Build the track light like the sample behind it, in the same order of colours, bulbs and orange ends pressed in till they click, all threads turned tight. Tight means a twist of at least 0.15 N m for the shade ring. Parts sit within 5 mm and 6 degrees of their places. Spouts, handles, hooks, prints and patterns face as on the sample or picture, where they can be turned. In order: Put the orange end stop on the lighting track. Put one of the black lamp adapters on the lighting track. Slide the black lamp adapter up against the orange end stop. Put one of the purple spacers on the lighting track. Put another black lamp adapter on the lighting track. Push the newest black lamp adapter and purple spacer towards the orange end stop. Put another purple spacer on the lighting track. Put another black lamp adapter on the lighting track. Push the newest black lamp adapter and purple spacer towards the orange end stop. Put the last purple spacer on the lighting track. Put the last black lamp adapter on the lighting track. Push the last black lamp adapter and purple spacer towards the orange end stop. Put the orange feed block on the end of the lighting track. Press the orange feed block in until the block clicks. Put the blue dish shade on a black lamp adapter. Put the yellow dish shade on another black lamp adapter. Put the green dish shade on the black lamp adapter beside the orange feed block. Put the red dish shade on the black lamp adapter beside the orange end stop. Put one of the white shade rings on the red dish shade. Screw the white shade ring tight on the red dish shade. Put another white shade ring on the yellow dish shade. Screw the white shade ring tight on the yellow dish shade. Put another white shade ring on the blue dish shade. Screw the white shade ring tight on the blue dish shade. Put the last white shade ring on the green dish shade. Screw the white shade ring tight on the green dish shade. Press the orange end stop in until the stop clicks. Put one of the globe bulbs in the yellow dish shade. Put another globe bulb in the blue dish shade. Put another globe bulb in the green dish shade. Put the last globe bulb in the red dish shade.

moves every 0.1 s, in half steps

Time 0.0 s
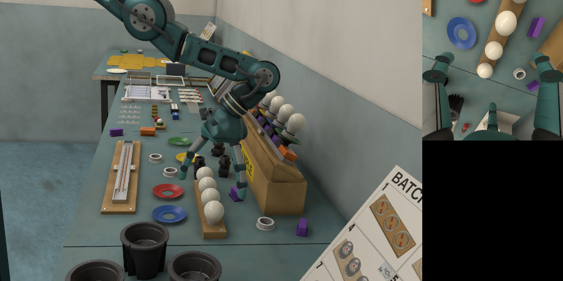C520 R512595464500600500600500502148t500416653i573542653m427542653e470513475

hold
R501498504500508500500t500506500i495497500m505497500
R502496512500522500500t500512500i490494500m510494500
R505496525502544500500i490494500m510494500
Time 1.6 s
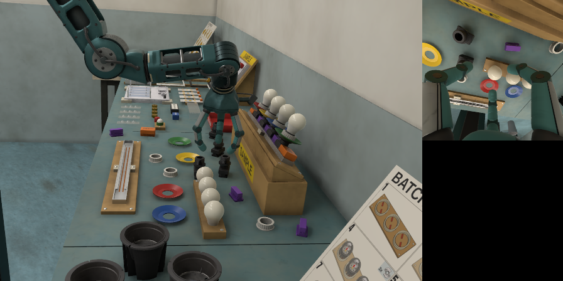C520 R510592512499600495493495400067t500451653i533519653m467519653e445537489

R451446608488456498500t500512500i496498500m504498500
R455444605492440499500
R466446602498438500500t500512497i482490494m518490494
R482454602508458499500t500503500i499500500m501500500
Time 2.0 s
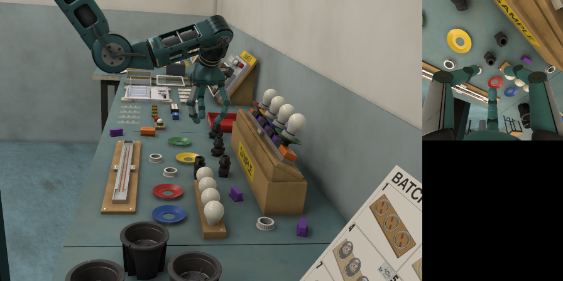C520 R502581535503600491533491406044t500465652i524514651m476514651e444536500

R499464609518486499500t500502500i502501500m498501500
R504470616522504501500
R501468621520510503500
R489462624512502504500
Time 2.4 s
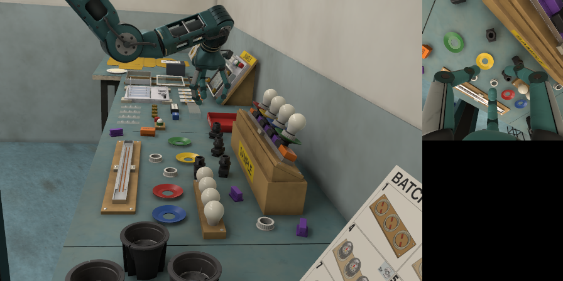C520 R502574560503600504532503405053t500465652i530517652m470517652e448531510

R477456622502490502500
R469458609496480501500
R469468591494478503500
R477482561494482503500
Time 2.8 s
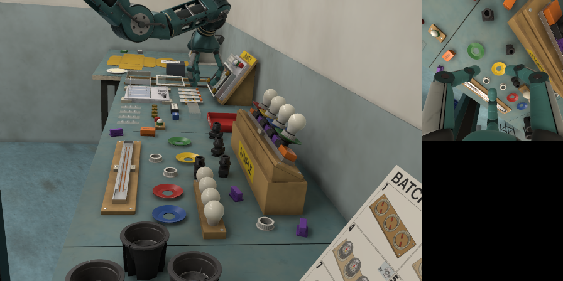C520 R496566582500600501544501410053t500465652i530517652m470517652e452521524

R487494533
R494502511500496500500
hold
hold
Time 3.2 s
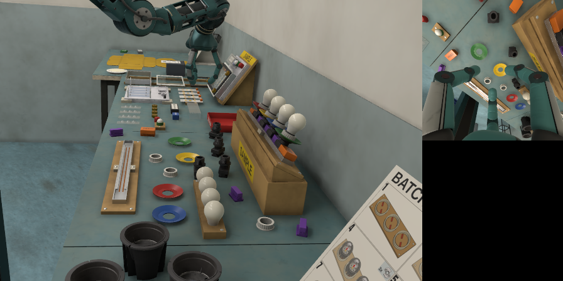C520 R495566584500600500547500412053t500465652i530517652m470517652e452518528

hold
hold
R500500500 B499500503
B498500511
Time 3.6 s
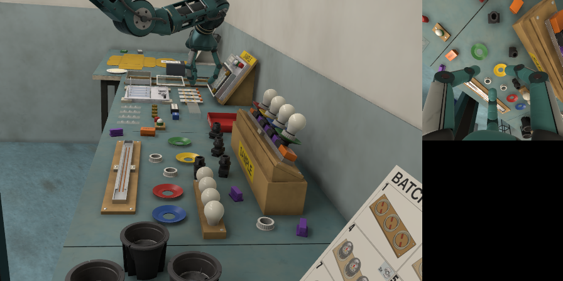C520 R495566585500600500547500412053t500465652i530517652m470517652e452518528

B495500524
R498498502 B492500536
R495498503 B490500547
R494498503 B488499556
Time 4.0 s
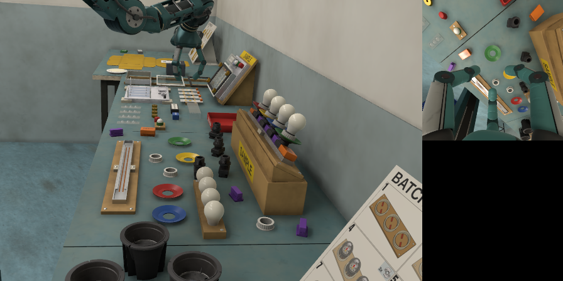C520 R479566597500600500557500418053t500465652i530517652m470517652e445518535

R496500501 B486499564
B484499570
B484499575
R498498500 B483499578
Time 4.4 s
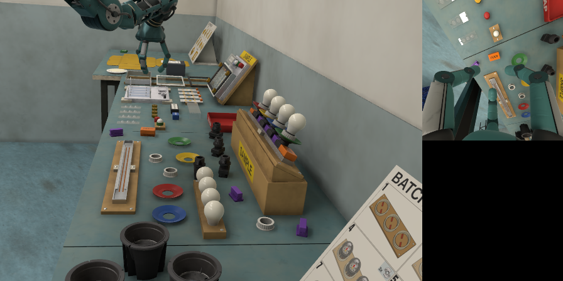C520 R446566615500600500573500432053t500465652i530517652m470517652e427518546

B483499580
B482499580
B483499579
B484499575
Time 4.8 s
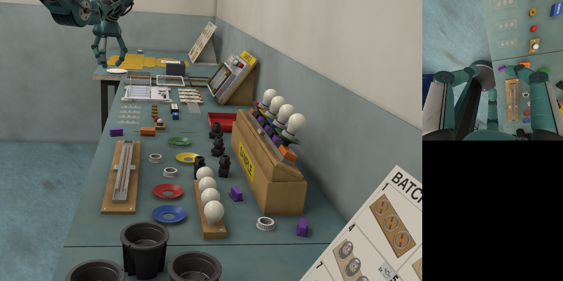C520 R407566626500600500587500450053t500465652i530517652m470517652e404518554

B485499569
B486499561
B488499552
R504500499 B491499543
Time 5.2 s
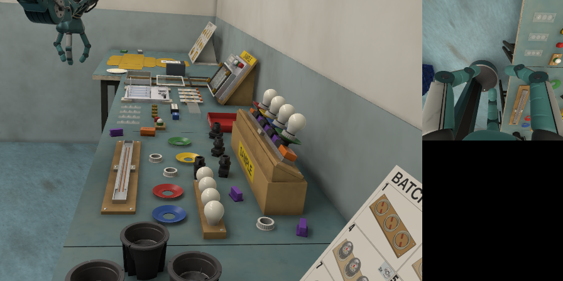C520 R377566628500600500594500466053t500465652i530517652m470517652e385518557

B493499532
B496500520
B498500509
R504500501 B506500502
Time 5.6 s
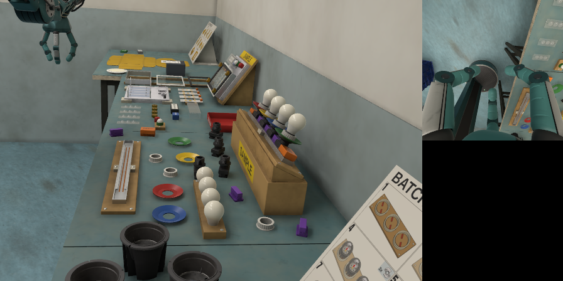C520 R368566627500600500596500471053t500465652i530517652m470517652e378518557

B518500499
B533500499
R507506507 B545500500
B555500500
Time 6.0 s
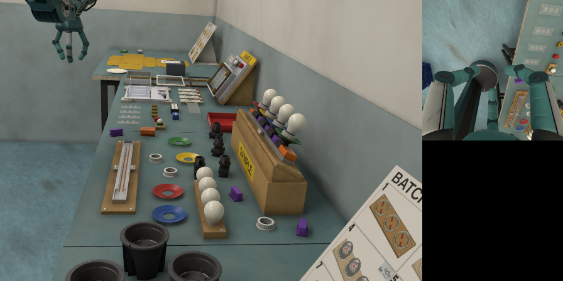C520 R379566638500600501596500471053t500465652i530517652m470517652e387518566

B560500500
B562500500
B560500500
B555500499
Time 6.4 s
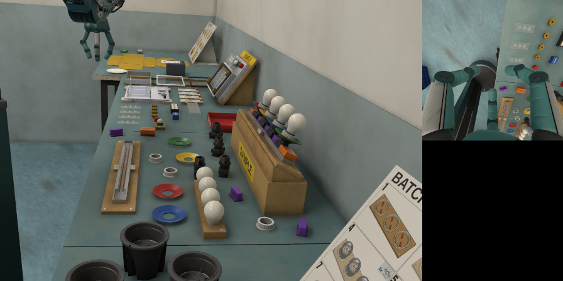C520 R397566657500600500596500471053t500465652i530517652m470517652e405518585

B545500499
R498498498 B534500500
B520500500
B507500498
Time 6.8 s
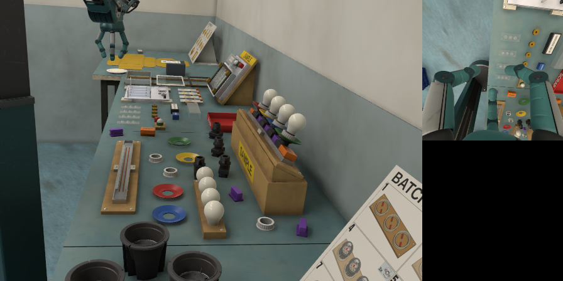C520 R407567667499600500596500471053t500465652i530517652m470517652e416518596

B501500492
B502500481
R500498498 B505500469
B507499458
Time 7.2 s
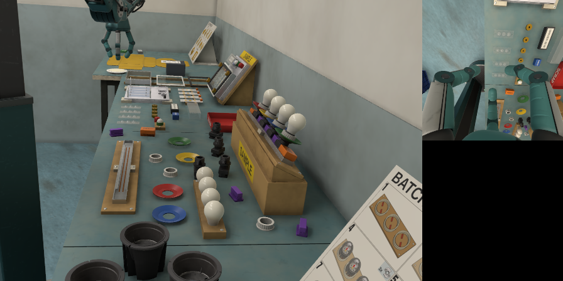C520 R416566665500600500594500465053t500465652i530517652m470517652e420518595

R511504506 B508499449
B510499441
B511499435
B512499429
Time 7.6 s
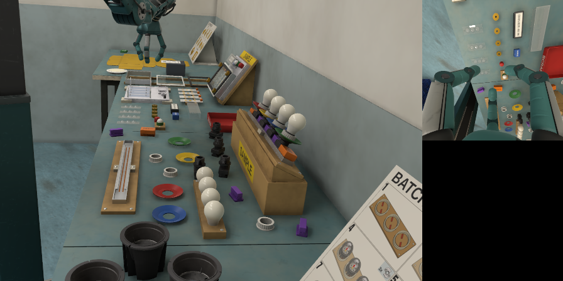C520 R447566662500600500586500448053t500465652i530517652m470517652e437518592

B512499424
B513499421
R504502501 B513499420
B513499420
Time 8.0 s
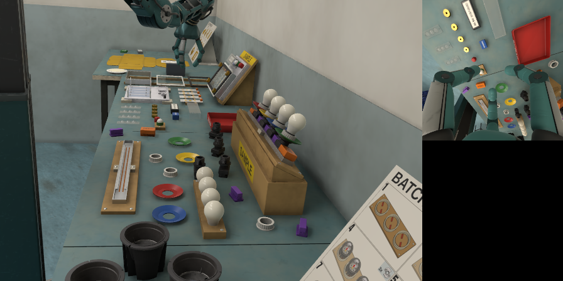C520 R484566650500600500571500430053t500465652i530517652m470517652e458518584

B513499421
B512499425
B511499431
B510499437
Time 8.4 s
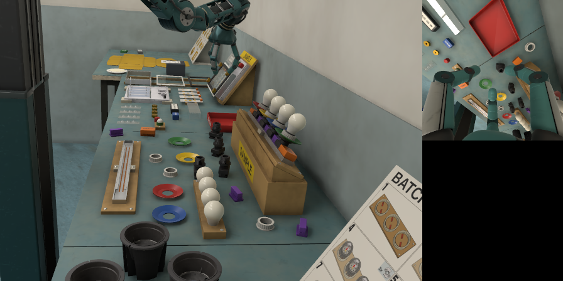C520 R515566630500600500554500416053t500465652i530517652m470517652e476518572

B509499444
B508499453
R498498502 B506499463
B504499474
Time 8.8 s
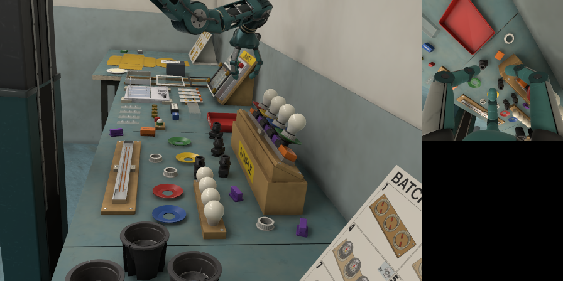C520 R532566616500600500543500410053t500465652i530517652m470517652e486518562

R496498501 B502499485
R495500503
hold
hold
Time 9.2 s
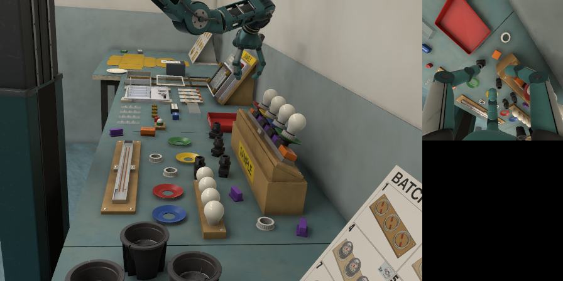C520 R533566614500600500542500409053t500465652i530517652m470517652e487518560

hold
hold
B500500500
R500506500e500506500
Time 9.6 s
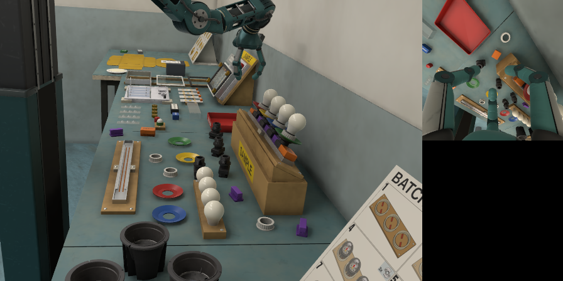C520 R533566614500600500542500409053t500465652i530517652m470517652e487518560

R500520500e500520500
R500536500e500536500
R500548500e500544500
R500556500e498546500
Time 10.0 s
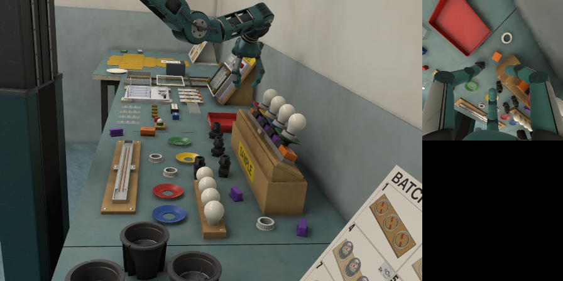C520 R533575614500600500542500409053t500465652i530517652m470517652e487524560

R500550500e498544500
R500544500e500542500
R500538500e500542500
R500540500e500544500
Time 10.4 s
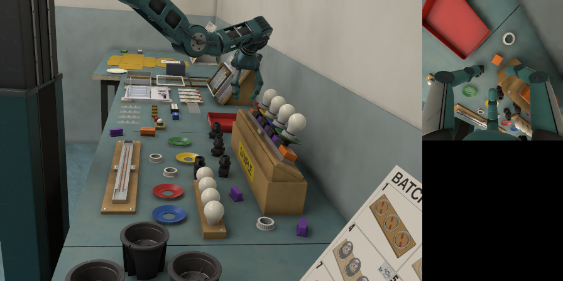C520 R533584614500600500542500409053t500465652i530517652m470517652e487533560

R500542500e500544500
R500540500e500544500
R500528500e500540500
R500512500
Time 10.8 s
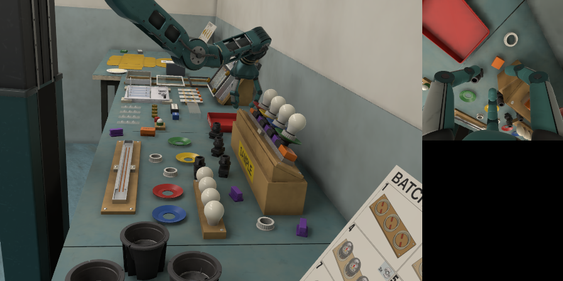C520 R533592614500600500542500409053t500465652i530517652m470517652e487543560

hold
hold
hold
hold
R500516498498500500500
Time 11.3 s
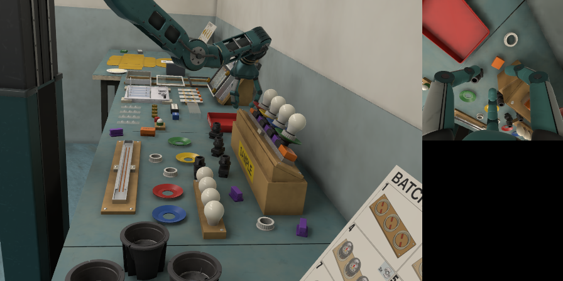C520 R533591614500600500542500409053t500465652i530517652m470517652e487543560

R501536494496500497500
R501560492493502493500
R503578490489502490500
R503580492489502492500
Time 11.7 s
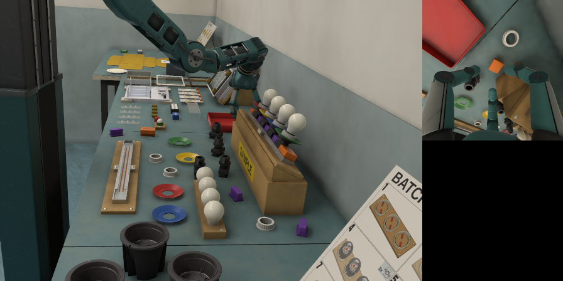C520 R533603612504600495541494409053t500465652i530517652m470517652e485545560

R503570492491502493500
R503546494
R501526496498500498500
R502510500
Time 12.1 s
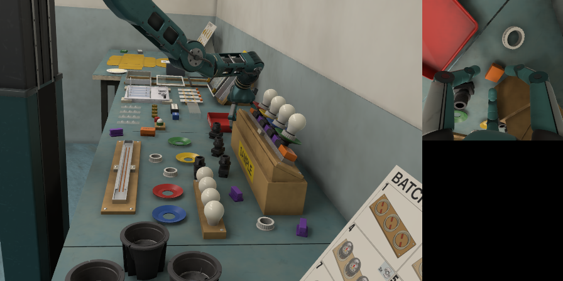C520 R534614611507599490540488409053t500465652i530517652m470517652e485544561

hold
R500500500
hold
hold
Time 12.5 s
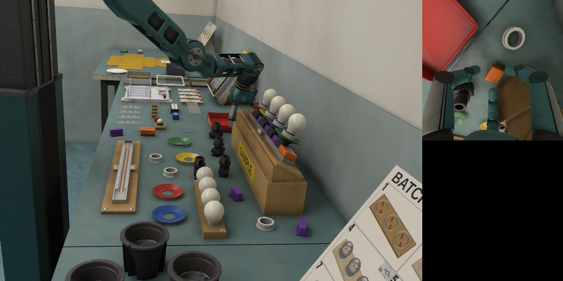C520 R534614611507599490540488409053t500465652i530517652m470517652e485544561

R496512499500498498500
R494524501
R496528501
R500524502
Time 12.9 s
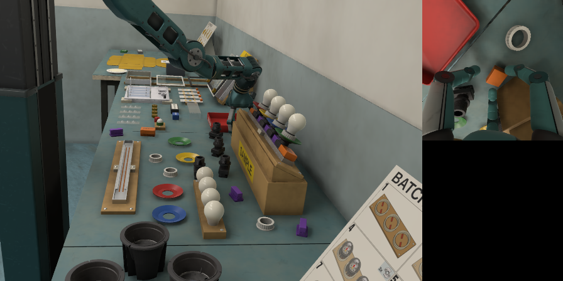C520 R533618611508599490540488409053t500465652i530517652m470517652e485544562

R500516500
hold
hold
Rt500511500i492495500m508495500
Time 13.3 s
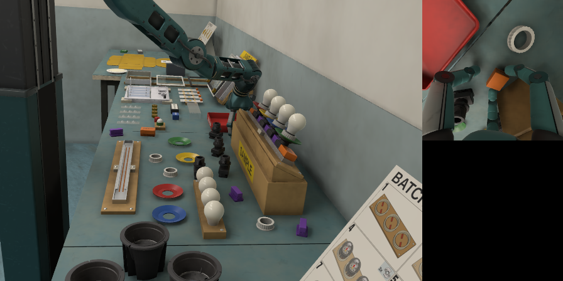C520 R533620611508599491540488409053t500465652i530517652m470517652e486543562

Rt500522500
Rt500521500
Ri494497500m506497500
Ri492495499m509495499
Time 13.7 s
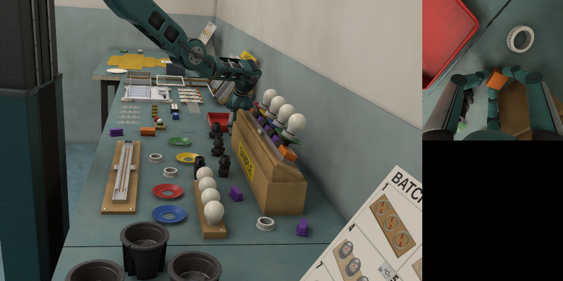C520 R533620611508599491540488409032t500486653i525515653m474515653e486543562

Ri489493498m512493498
Rt500502500i486492496m515491496
Rt500503499i484491494m517490493
Rt500504499i482490492m519489491
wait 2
R500498500507500507500t500501499i497498498m503498498
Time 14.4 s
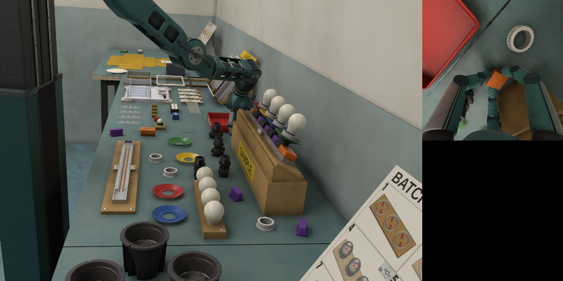C520 R533620611508599490540488409029t500488653i524514654m476514654e486543562

R500494498514500512500i495497496m505497496
R502494498515500510500t500501498i492496494m507496494
R502494498509500507500t500502498i489494493m510494493
Ri487492494m513493494
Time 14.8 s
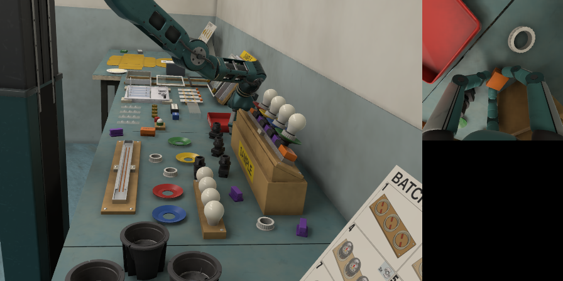C520 R533619611501600499541499409030t500487652i525514652m475514652e488543560

R500498500502500502500t500503499i485491495m515491495
hold
hold
R500498500
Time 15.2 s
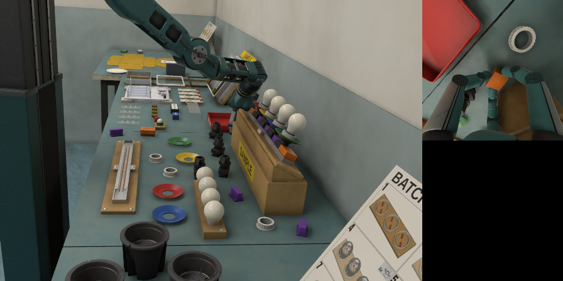C520 R533619611500600500541500409030t500488652i524514652m475514652e488542560

R500490500e496498497
R500480500e496484497
R500466500e496472497
R500452500e494468497
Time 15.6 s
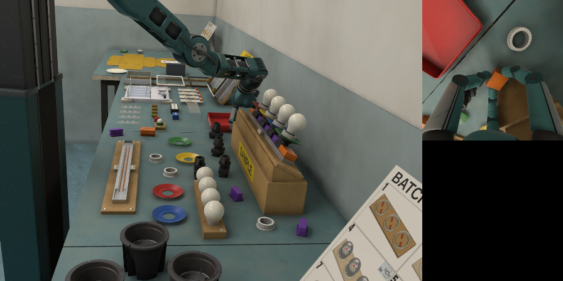C520 R533614611500600500541500409030t500488652i524514652m475514652e488539559

R498454498e496466497
R498456498e498462498
R500460498e498460500
R500464500e500460500
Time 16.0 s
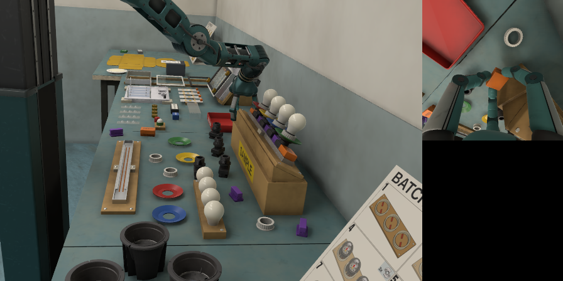C520 R533605611500600500541500409030t500488652i524514652m475514652e487532559

R500464500e500460500
R500460500e500460500
R500460500e500460500
R500460500e498462500
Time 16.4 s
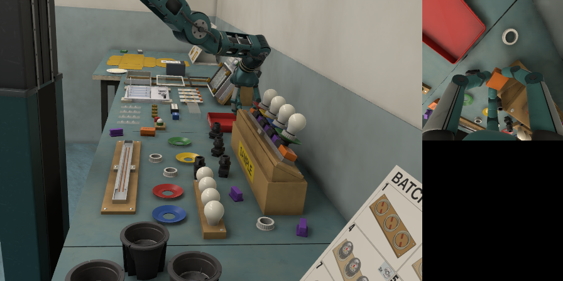C520 R533597611500600500541500409030t500488652i524514652m475514652e488523559

R500462500e498462500
R500464500e500460500
R500468500e500458500
R500476500e504456503
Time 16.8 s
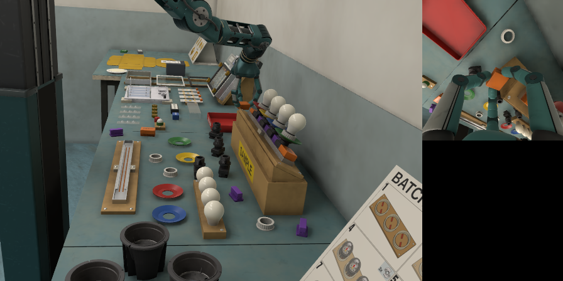C520 R533589611500600500541500409030t500488652i524514652m475514652e488515559

R500488500e502472502
Re500490500
hold
hold
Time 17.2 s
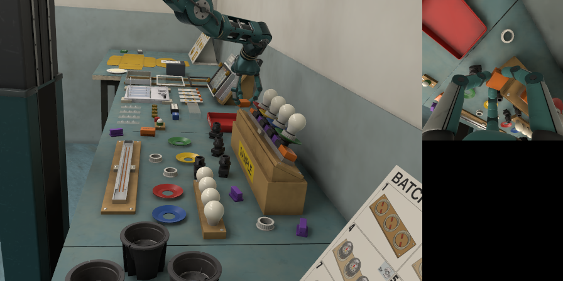C520 R533587611500600500541500409030t500488652i524514652m475514652e488511559

B499500500
B491500500
B479500500
B472500500
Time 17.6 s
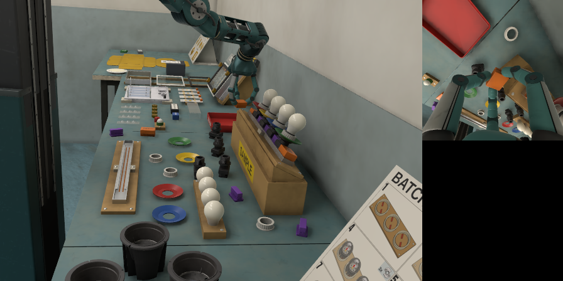C520 R529588612499600500541500409030t500488652i524514652m475514652e484511560

R490494501500500498500 B476500499
hold
hold
hold
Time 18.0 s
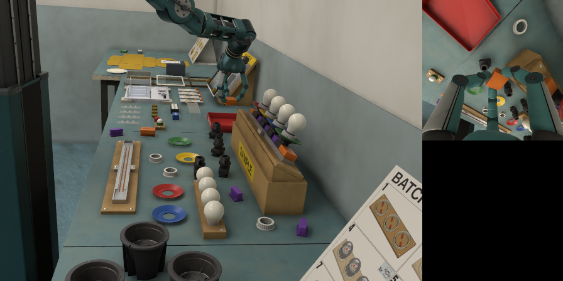C520 R522587612501600500541500409030t500488652i524514652m475514652e478512560

hold
hold
hold
hold
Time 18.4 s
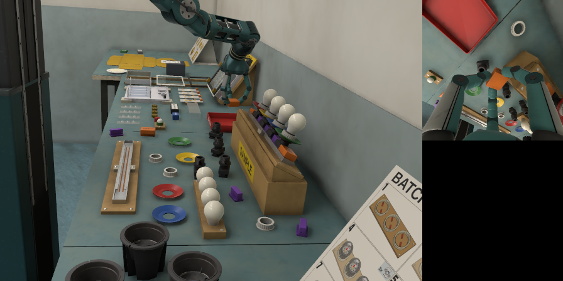C520 R523587612500600500541500409030t500488652i524514652m475514652e478512560

hold
hold
hold
R485506492500498500500
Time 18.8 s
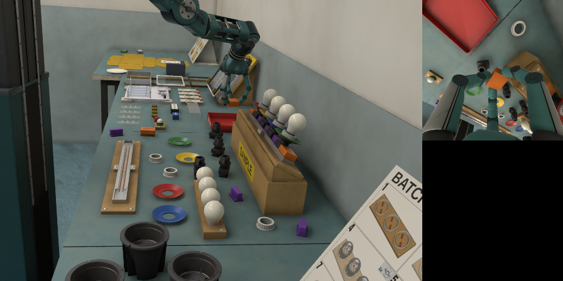C520 R524588612500600500541500409030t500488652i524514652m475514652e478512560

R458508482500494498500
R428514468499480496500
R409516455499466494500
R394522447497454494500
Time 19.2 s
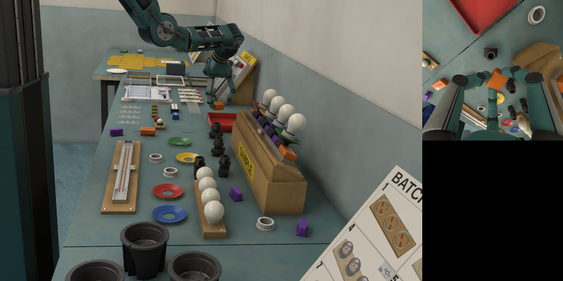C520 R508591604504600500556498417029t500488652i524514652m475514652e465527552

R387526444497446492500
R383528443495444491500
R379528443493442491500
R379526443491442491500
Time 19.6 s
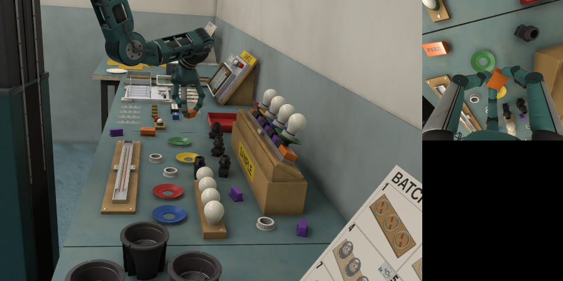C520 R483597592511599499585490448029t500488652i524514652m475514652e444539541

R379526443491444493500
R381526441491444493500
R383528441491444493500
R385532444489446492500
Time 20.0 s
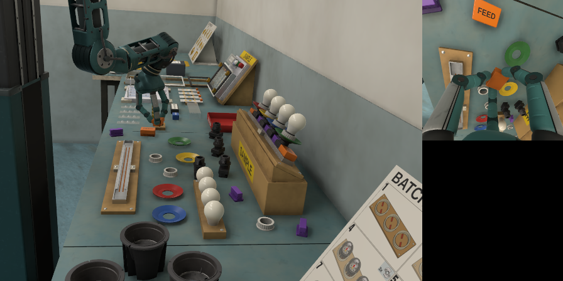C520 R457602580518598499597482487029t500488652i524514652m475514652e427544527

R388534446489448492500
R406536453491460495500
R426538463494474497500
R456532480496488499500
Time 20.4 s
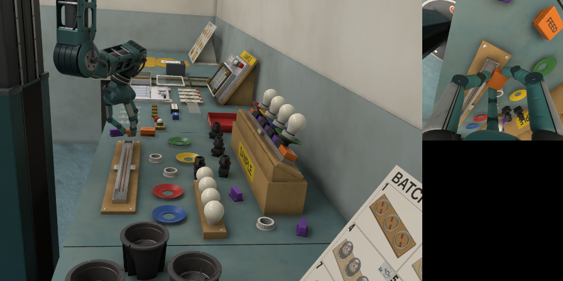C520 R439610572523597498596477514029t500488652i524514652m475514652e420544514

R481522491
R496512499
hold
hold
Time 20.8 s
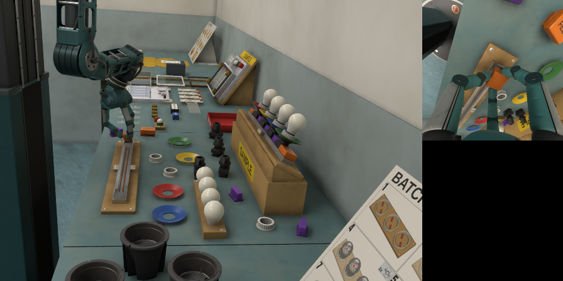C520 R437612571523597498596478514029t500488652i524514652m475514652e419544513

R500498500
hold
hold
R500500500
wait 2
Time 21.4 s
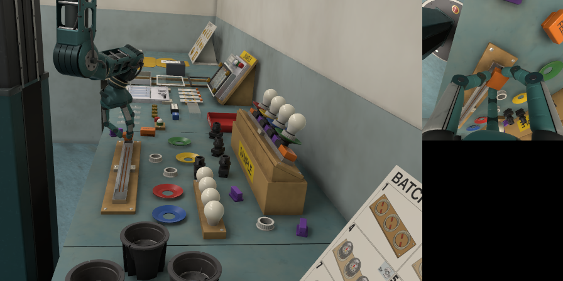C520 R437612571523597498596478514029t500488652i524514652m475514652e419544513

R502506498501500504500
R502512498501500508500
R502514498
R502510500
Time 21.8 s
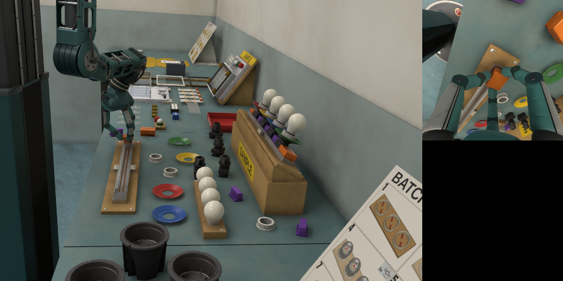C520 R438614571519598498597481514029t500488652i524514652m475514652e419544514

R498506502
R495502503
R494500503
R496500501
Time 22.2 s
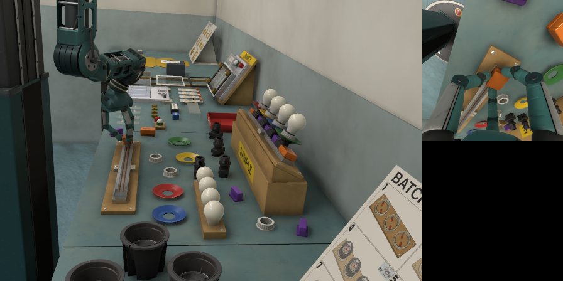C520 R437615571519598498597481514029t500488652i524514652m475514652e420544514

R498504502503500505500
R502506500507500511500t500500501i496498500m505497500
R504510499510500518500i494497500m508495500
R506512497510500518500i492496500m511494499
